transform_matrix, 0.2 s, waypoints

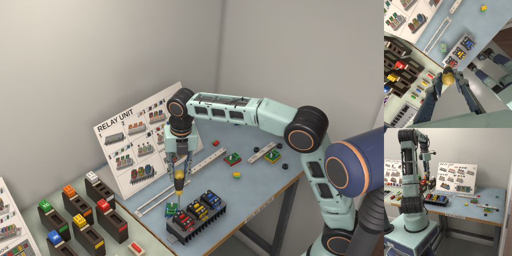R 488 230 278, -1 2 -100, -49 -87 -1, 31. Base. Camera -337 883 1382, 58 -49 -65, -62 -78 4
matrix: 0.869 -0.494 -0.008 0.488 -0.494 -0.869 0.016 0.230 -0.015 -0.010 -1.000 0.278; gripper: 0.031
base: 0.000 0.000 0.000

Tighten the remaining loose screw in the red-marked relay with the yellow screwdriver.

matrix: 0.998 -0.061 -0.013 0.487 -0.061 -0.998 0.012 0.229 -0.014 -0.011 -1.000 0.278; gripper: 0.022
